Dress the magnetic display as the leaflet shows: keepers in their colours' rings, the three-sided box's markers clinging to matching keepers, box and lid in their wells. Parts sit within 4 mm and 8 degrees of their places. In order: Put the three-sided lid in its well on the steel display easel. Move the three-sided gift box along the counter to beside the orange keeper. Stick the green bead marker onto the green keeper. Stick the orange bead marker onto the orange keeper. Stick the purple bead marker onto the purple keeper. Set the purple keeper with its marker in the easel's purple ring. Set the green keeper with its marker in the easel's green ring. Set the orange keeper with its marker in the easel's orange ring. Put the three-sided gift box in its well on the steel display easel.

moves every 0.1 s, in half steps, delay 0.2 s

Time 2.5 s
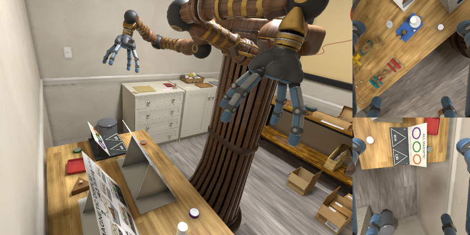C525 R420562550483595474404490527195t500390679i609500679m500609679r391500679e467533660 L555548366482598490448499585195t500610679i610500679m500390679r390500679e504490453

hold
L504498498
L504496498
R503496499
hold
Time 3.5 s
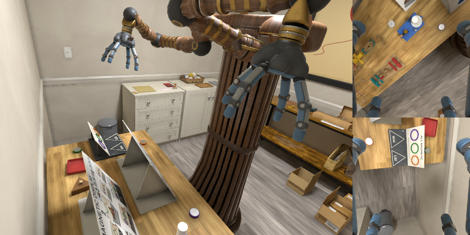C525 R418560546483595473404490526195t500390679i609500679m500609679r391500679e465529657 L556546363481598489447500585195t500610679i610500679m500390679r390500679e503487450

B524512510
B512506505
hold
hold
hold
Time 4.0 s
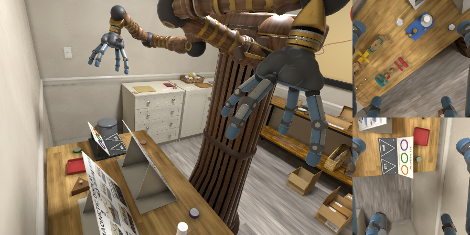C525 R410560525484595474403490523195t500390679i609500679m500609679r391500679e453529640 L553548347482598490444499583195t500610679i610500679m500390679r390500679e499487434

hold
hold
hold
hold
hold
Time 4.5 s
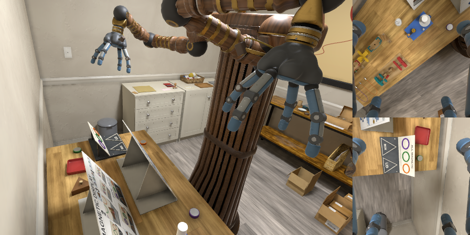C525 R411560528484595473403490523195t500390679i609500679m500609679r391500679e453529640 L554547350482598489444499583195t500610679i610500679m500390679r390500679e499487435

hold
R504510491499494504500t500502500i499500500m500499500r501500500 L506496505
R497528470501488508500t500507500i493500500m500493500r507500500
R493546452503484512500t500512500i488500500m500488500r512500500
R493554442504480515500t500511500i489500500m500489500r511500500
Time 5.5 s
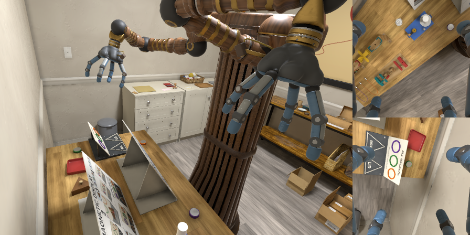C525 R407578511476593472403475500162t500407679i589500679m500589679r411500679e446537631 L554547349482598489444499583195t500610679i610500679m500390679r390500679e499487434

R491562438505476514500t500508500i489500500m500489500r511500500
R491562438506476512500t500509500i489500500m500489500r511500500e473522450
R493562440508476513500t500509500i489500500m500489500r511500500e472516447
R491562441509474512500t500509500i488500500m500488500r512500500e473518445
R491564441510474510500t500509500i488500500m500488500r512500500e473518440
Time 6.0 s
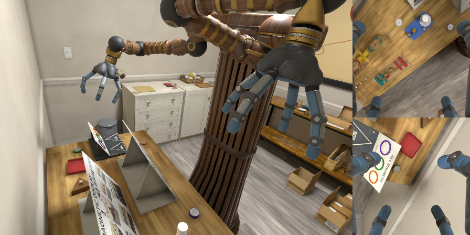C525 R404595495471592472410464476133t500419679i572500679m500572679r428500679e439544619 L554547349482598489444499583195t500610679i610500679m500390679r390500679e499487435

R491562441508476509500t500509500i488500500m500488500r512500500e474514438
R491562441510476507500t500511500i487500500m500487500r513500500
R491562441512476504500t500512500i487500500m500487500r513500500
R493564440512476501500t500512500i487500500m500487500r513500500
R491562438512476501500t500513500i487500500m500487500r513500500e478512422
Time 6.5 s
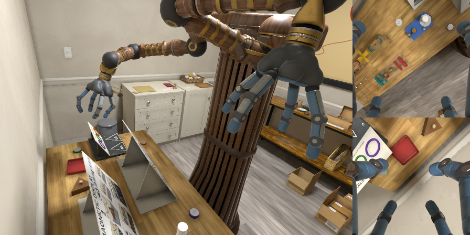C525 R400613479471592474421462452098t500435679i553500679m500554679r446500679e432547603 L554547350482598489444499583195t500610679i610500679m500390679r390500679e499487435

R491562438512474501500t500513499i487500499m500487499r513500499e479506417
R491560438513474500500t500513499i486500499m500487499r513500499
R494560438515476496500t500513500i487500500m500487500r513500500
R495558436515476494500t500512500i495500500m500495500r505500500
R495558436516476492500t500512500i495500500m500495500r505500500
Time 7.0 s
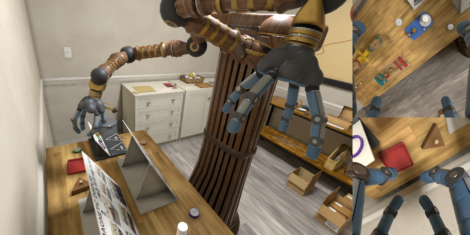C525 R397632462478595480435470430058t500456679i533500679m500534679r466500679e426550582 L554547349482598489444499583195t500610679i610500679m500390679r390500679e499487435

R493558435517476490500t500503500i497500499m500497499r503500499e500510383
R495556434517476488500t500505497i488500495m500487495r513500495e507512376
R496558435517478488500t500502500i499500500m500499500r501500500e518522372
R497560440514480488500t500503501e526524375
R499562454512482491500
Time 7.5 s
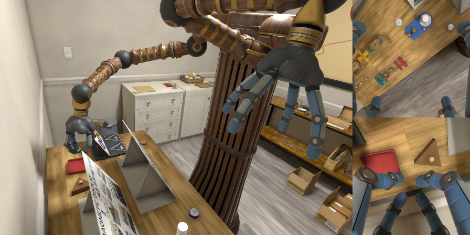C525 R395648445492599492451489413033t500469677i522500677m500522677r478500677e425553553 L554547349482598489444499583195t500610679i610500679m500390679r390500679e499487435

R498558469508488493500t500502499i497500499m500497499r503500499
R502548484504494495500t500510495i485500493m500485493r515500493
R501534496t500502500i501500500m500501500r499500500
R502516501
Ri509500504m500509504r491500504
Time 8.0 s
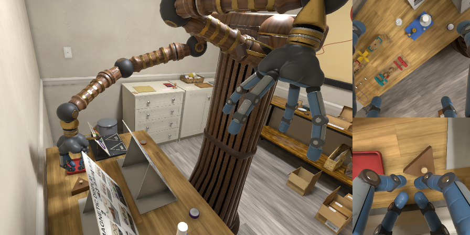C525 R395664435501600500461501408022t500477676i518500675m500518675r482500675e432561528 L554547349482598489444499583195t500610679i610500679m500390679r390500679e499487435

hold
R502498501
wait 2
R503496500
R504494501
hold
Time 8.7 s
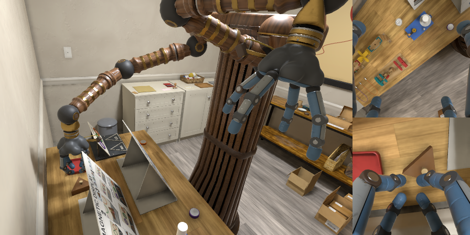C525 R395666435501600500461500408033t500474679i526500679m500527679r473500679e433562528 L554547349482598489444499583195t500610679i610500679m500390679r390500679e499487435

hold
hold
R512516491502492501500
R520534480502484501500
R523542475502480501500
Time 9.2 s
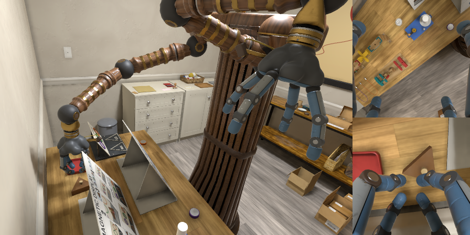C525 R395665435500600500462500408033t500474679i526500679m500527679r473500679e433562528 L554547349482598489444499583195t500610679i610500679m500390679r390500679e499487435

R522542477500480500500
R518540483499486502500
R512536491499492502500e523516465
R508532499
R503526502500498500500
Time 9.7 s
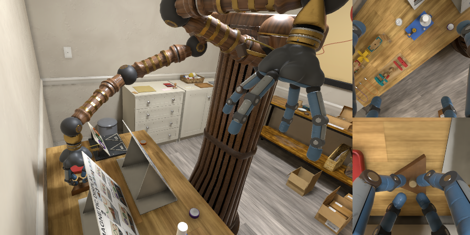C525 R400677429500600500477500403033t500474679i526500679m500527679r473500679e439568519 L554547349482598489444499583195t500610679i610500679m500390679r390500679e499487435

R503514502
hold
hold
R502500504
R502494504
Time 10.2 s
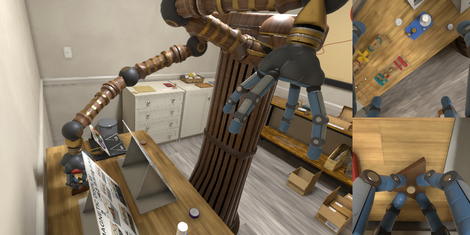C525 R400681428500600500478500402033t500474678i526500679m500526678r474499679e441569516 L554547349482598489444499583195t500610679i610500679m500390679r390500679e499487435

hold
R503494502i501500500
hold
hold
hold
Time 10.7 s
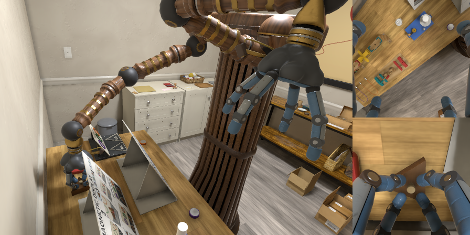C525 R400680428500600501478501402034t500473679i527500679m500527679r473500679e440569517 L554547349482598489444499583195t500610679i610500679m500390679r390500679e499487435

hold
Rt500504500i495500500m500495500r505500500
hold
Rt500505500i495500500m500494500r506500500
Rt500505500i495500500m500494500r506500500
Rt500504500i495500500m500494500r506500500
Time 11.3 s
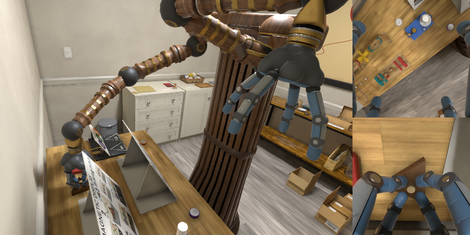C525 R400680428500600501478501402025t500478679i523500679m500522679r478500679e440569517 L554547349482598489444499583195t500610679i610500679m500390679r390500679e499487435

Rt500505500i494500500m500494500r506500500
Rt500505500i494500499m500494499r506500499
Rt500505500i494500499m500494499r506500499
Rt500501500i497500499m500497499r503500499
Rt500505496i491500495m500491495r509500495
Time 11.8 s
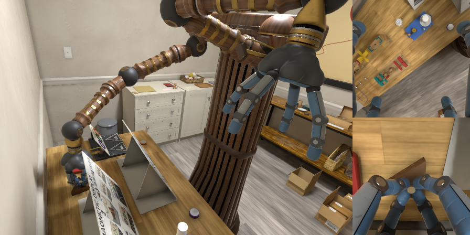C525 R400680429500600501478501402012t500484680i517500680m500515680r485500680e440569517 L554547349482598489444499583195t500610679i610500679m500390679r390500679e499487435

Rt500510494i485500491m500484491r515500491
R502498501t500513492i481500488m500481488r518500488
Rt500512493i482500489m500482489
Rr517500489
Ri483500490r517500490
hold
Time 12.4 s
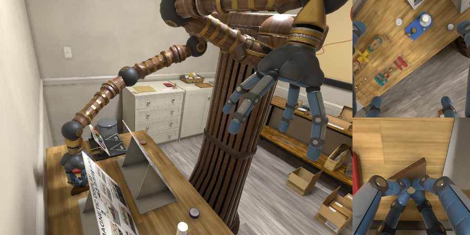C525 R400680428500600501478501402010t500485678i515500679m500514679r486500678e441569516 L554547349482598489444499583195t500610679i610500679m500390679r390500679e499487435

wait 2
R503486502
R502476504
R498468509
R494466518
R483456540499502502500e473478540
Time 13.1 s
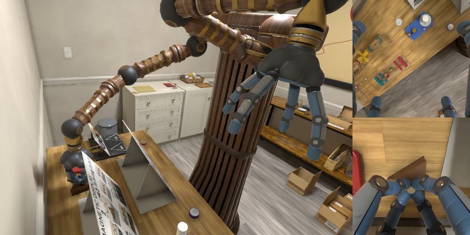C525 R400676429500600501478501402010t500485678i515500679m500514679r486500678e439567519 L554547349482598489444499583195t500610679i610500679m500390679r390500679e499487435

R476444562e463470570
R479428579496504502500e456464597
R491416583493506502500e459462612
R497410585492508504500e467460615
R501410583492508504500e476462612
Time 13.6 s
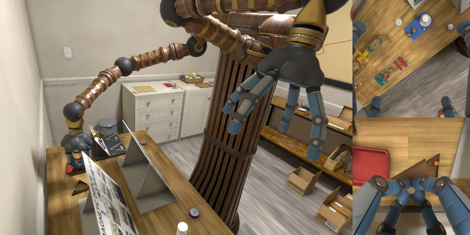C525 R395660445497600497475496403010t500485678i515500679m500514679r486500678e428558543 L554547349482598489444499583195t500610679i610500679m500390679r390500679e499487435

R504416585492508504500e484464608
R508422590493510502500e493468607
R512432598496514502500e502472608
R514446605497516500500e509476609
R518460610497516498500e517484608
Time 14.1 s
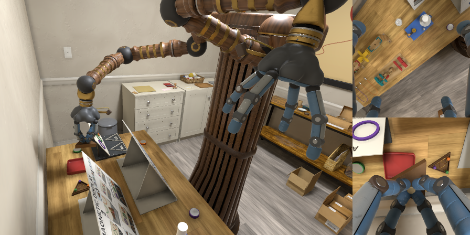C525 R396638469491599490467488407010t500485678i515500679m500514679r486500678e425548576 L554547349482598489444499583195t500610679i610500679m500390679r390500679e499487435

R521476616498516496500e526492606
R521494616501518496500e532502598
R523512614503520492500e534506588
R525528611506520492500e538514580
R522540608506520492500e539516571
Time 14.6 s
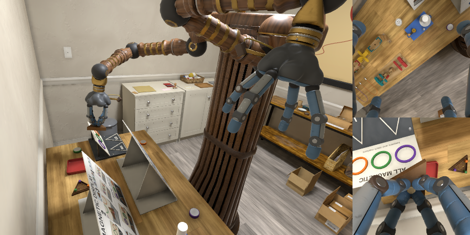C525 R401634499492599490451487414010t500485678i515500679m500514679r486500678e433546606 L554547350482598489444499583195t500610679i610500679m500390679r390500679e499487435

R521554603506520492500i483499489m502483489e539522561
R518560596508520493500e538526553
R519566592508520493500e537528545
R517570588508518493500e536528539
R516580576508516496500e531534525
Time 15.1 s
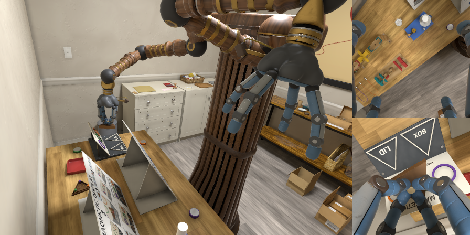C525 R406647525497600495437494423010t500485678i516500678m500514678r486500678e442550622 L554547350482598489444499583195t500610679i610500679m500390679r390500679e499487434

R512584561507514498500e525538513
R510570537504508498500
R506552515
R503526502
hold
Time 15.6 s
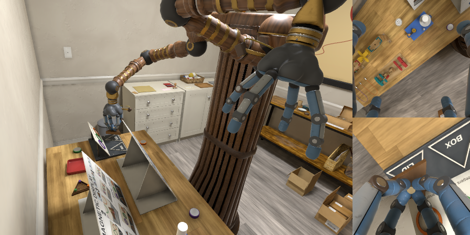C525 R409668541500600500428500431010t500485678i516500678m500514678r486500678e451559629 L554547350482598489444499583195t500610679i610500679m500390679r390500679e499487434

hold
hold
hold
hold
R503512500502502504500
R503524500505502506500
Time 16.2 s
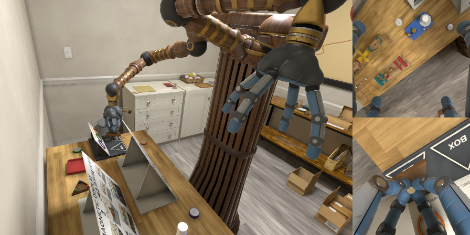C525 R409670541500600500428500430010t500485678i516500678m500514678r486500678e451561629 L554547350482598489444499583195t500610679i610500679m500390679r390500679e499487434

R503528500505500506500
R503524500502500504500
R506518499t500512493i483499491m501483490r516500491
R503510500
R504504498
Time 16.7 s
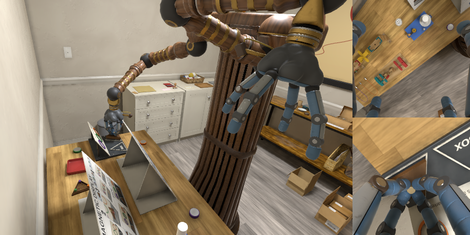C525 R409676541497600503427500431010t500485678i516500678m500514678r486500678e451565627 L554547349482598489444499583195t500610679i610500679m500390679r390500679e499487434

R508500496
R509498494
R508498496498500499500
R506500499498500496500
R502502501496500495500
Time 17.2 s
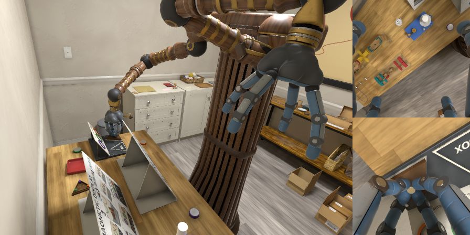C525 R410678541497600503427500431010t500485678i516500679m500514678r486500679e452566626 L554547350482598489444499583195t500610679i610500679m500390679r390500679e499487434

R499502502496500495500
R499502502498500496500e493500492
Re490494493
hold
hold
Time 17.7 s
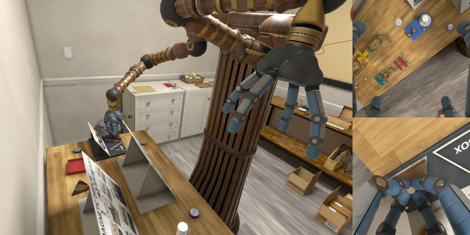C525 R409679541501600501427501431010t500485678i516500679m500514679r486500679e452566626 L554547350482598489444499583195t500610679i610500679m500390679r390500679e499487434

hold
Rt500506496i491499495m500491495r508500495
Rt500501500i499500500m500499500r501500500
Rt500499500i501500500m500501500r499500500
Rt500499500i502500500m500501500r499500500
Rt500498499i502500499m500502499r498500499
Rt500498499i502500499m500503499r498500499
Rt500491500i508500500m500510500r490500500
Rt500487500i513500500m500515500r485500500
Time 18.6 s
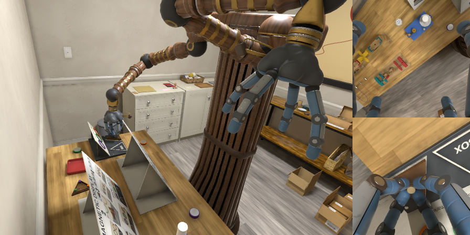C525 R409679541501600501427501431015t500482678i518500679m500516679r484500679e452566626 L554547350482598489444499583195t500610679i610500679m500390679r390500679e499487434

R503496500t500484501i517500501m500518501r482500501
Rt500483501i518500501m500518501r482500501
Rt500483500i518500500m500518500r482500500
Ri513500500m500513500r487500500
Rr492500500
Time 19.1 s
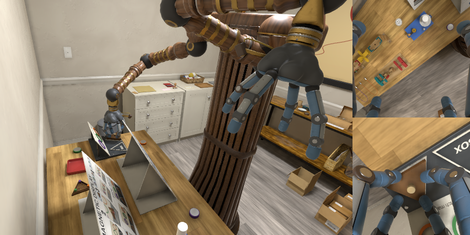C525 R409678541501600501428501431059t500460679i538500679m500538679r462500679e451566626 L554547350482598489444499583195t500610679i610500679m500390679r390500679e499487434

hold
hold
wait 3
R503482500
R503456500
R498428493500496500500
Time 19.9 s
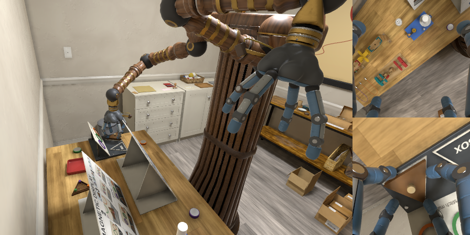C525 R409678541501600501427501431077t500451679i549500679m500548679r451500679e451566626 L554547350482598489444499583195t500610679i610500679m500390679r390500679e499487434

R494408478500490500500
R485404456500482500500
R477418430500470500500e447452451
R470430413499462502500e440458430
R468438406499460502500e443466423
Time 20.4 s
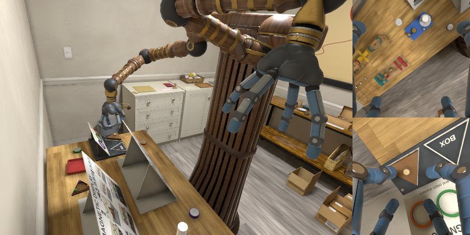C525 R406657534500600500435500424077t500451679i549500679m500548679r451500679e444553624 L554546350482598489444499583195t500610679i610500679m500390679r390500679e499487434

R467444403499456502500e446470418
R466448402498452503500e452474414
R468454402496450505500e457476413
R472460404497450508500e463478415
R475468407496450509500e470484420
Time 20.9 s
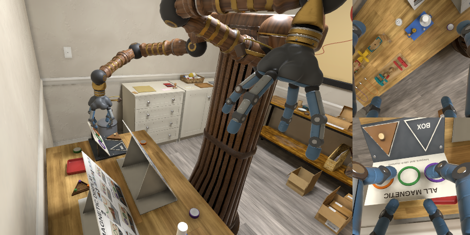C525 R396642508499600499472499404077t500451679i549500679m500548679r451500679e431544602 L554547349482598489444499583195t500610679i610500679m500390679r390500679e499487435

R476478408496448509500e476492422
R482494407498448509500e479500414
R490514400500448507500e481508401
R498534396501450506500e487520393
R504546398503454502500e493526385
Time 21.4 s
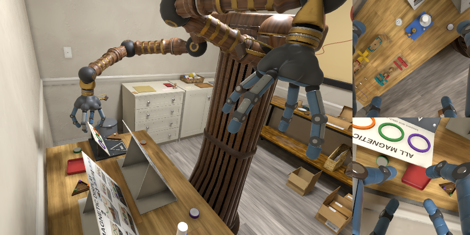C525 R389637482494600495521497402077t500451679i549500679m500548679r451500679e424542580 L554547350482598489444499583195t500610679i610500679m500390679r390500679e499487435

R508556402504458501500
R514564404504462501500
R516568408506466499500
R517570410505468496500
R516574418504468498500e536544375
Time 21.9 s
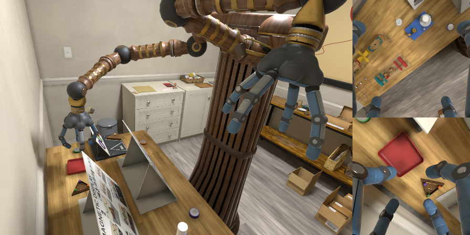C525 R390650457496600497556499417077t500451679i549500679m500548679r451500679e424549556 L554547349482598489444499583195t500610679i610500679m500390679r390500679e499487435

R515580429503472500500
R511574448503480500500
R506562475
R504540495499498502500
R502518504
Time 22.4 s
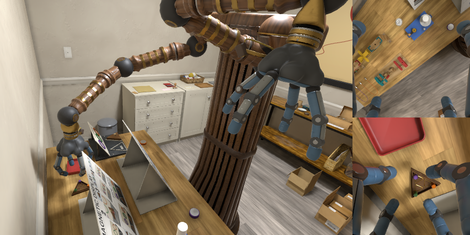C525 R393670436500600501576500435077t500451679i549500679m500549679r451500679e433561525 L554547349482598489444499583195t500610679i610500679m500390679r390500679e499487435

hold
hold
hold
R516512485
R530524470
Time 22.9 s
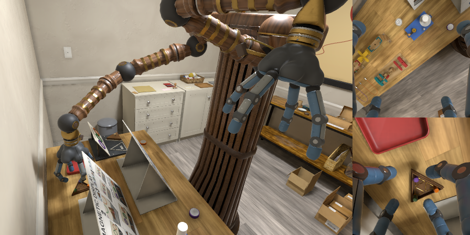C525 R393676435500600500577500436077t500451679i549500679m500549679r451500679e436564522 L554547349482598489444499583195t500610679i610500679m500390679r390500679e499487435

R533534469
R521536478
R513536490
R506530499e527516467
R502516504499502502500
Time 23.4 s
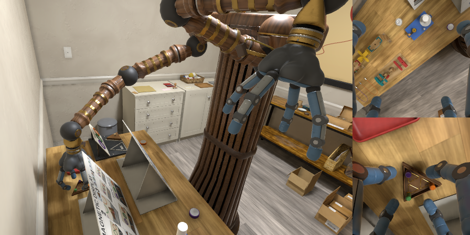C525 R398684429500600501577500436077t500451679i549500679m500549679r451500679e443570513 L554547349482598489444499583195t500610679i610500679m500390679r390500679e499487435

hold
hold
hold
hold
hold
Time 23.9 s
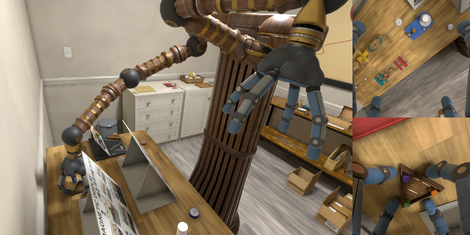C525 R398687429499600500576501436077t500451679i549500679m500549679r451500679e443570512 L554547349482598489444499583195t500610679i610500679m500390679r390500679e499487435

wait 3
Rt500504500i495500500m500495500r505500500
hold
Rt500504500i495500500m500495500r505500500
Rt500504500i495500500m500495500r505500500
Rt500504500i495500500m500495500r505500500
Rt500504500i495500500m500495500r505500500
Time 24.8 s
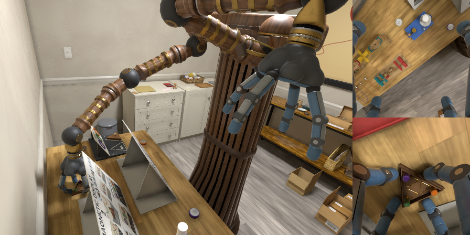C525 R398687429499600500576501436068t500456678i543500679m500543679r457500679e443570512 L554547349482598489444499583195t500610679i610500679m500390679r390500679e499487435

Rt500504501i499500500m500499500r505500500
Rt500504500r500500499
Rt500502499i494501498m500494498r505500498
Rt500503498i489500496m500489496r508501497
hold
Ri491500497r506501498
Ri492501497m501492497
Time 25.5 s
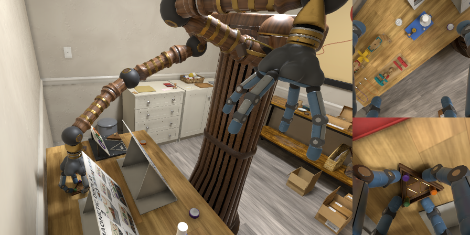C525 R398687429499600500576501436059t500461678i539499679m500540679r462499678e443570512 L554547349482598489444499583195t500610679i610500679m500390679r390500679e499487435

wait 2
R501484508
R495470516t500503499r505502499
R480454540m501493498
R473442563
R480426577t500504498i491501497m501492497r506502497e450458587
R495412581500502497500i490501497m501490497r507502497e451448596
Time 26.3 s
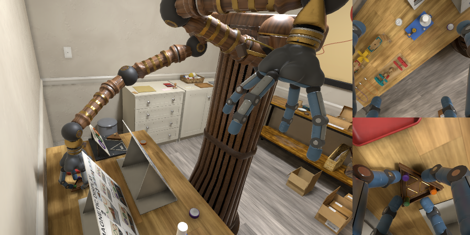C525 R397682432499600500576501436057t500462678i539499678m500539678r463499678e438567519 L554547349482598489444499583195t500610679i610500679m500390679r390500679e499487435

R508404580t500505498i489501496m501489496r508502497e457446598
R514404578501502498500t500505498i488501496m501488496r508502497e466448592
R518402576501504498500e474446588
R518402576e481446586
R520406580502502497500e488450583
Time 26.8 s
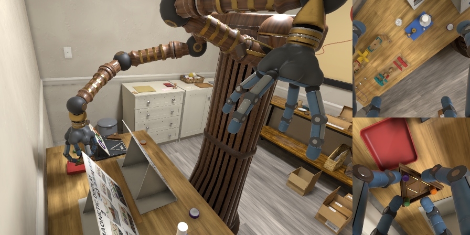C525 R395659453499600500576501435056t500462678i539499679m500538678r464499678e425553548 L554547350482598489444499583195t500610679i610500679m500390679r390500679e499487435

R522410581502504497500e494450582
R527416585501506498500e498448586
R530422590501506498500i488502496e504452588
R534430598501506498500r508503497e512460594
R539440601502508497500e518464593
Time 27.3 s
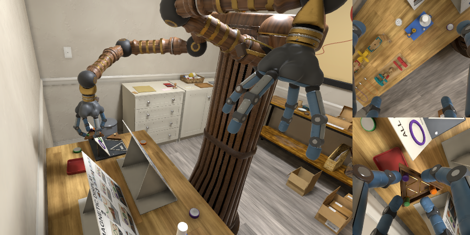C525 R401635475498600500573501431056t500463678i538499679m500538679r464499678e423537575 L554547349482598489444499583195t500610679i610500679m500390679r390500679e499487435

R544456605502510497500e526472599
R547470607501510498500e533478599
R550484610501510498500e541484603
R556500609501512498500m501488495e546494596
R556516606501514498500e551504593
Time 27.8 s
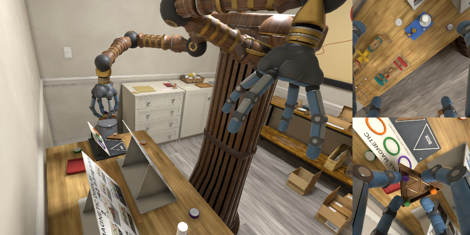C525 R411621503498600500567501426056t500463677i538499679m500538679r464499678e429527604 L554546350482598489444499583195t500610679i610500679m500390679r390500679e499487435

R554532602501516498500e554512588
R553548597501518498500i487502495e556522579
R552562588501518498500e554530568
R549576579501518498500
R545584573501518498500
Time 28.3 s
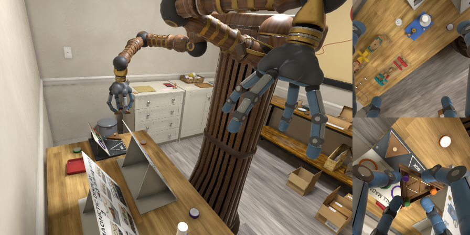C525 R427629534499600500555501416056t500463677i538499679m500538678r464499678e448531634 L554546350482598489444499583195t500610679i610500679m500390679r390500679e499487434

R542590564501518498500
R539596559500518500500
R538598556502518501500
R538598556502518501500
R535600551500518500500
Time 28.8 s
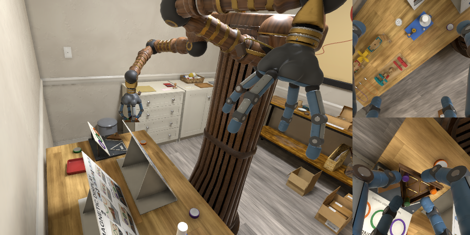C525 R437652551500600500541500409056t500463677i538499679m500538678r464499678e461543645 L554547350482598489444499583195t500610679i610500679m500390679r390500679e499487434

R529596541500514500500
R520578527502510501500m501487495r507503497
R510558513
R505540504
R503528500r507503498
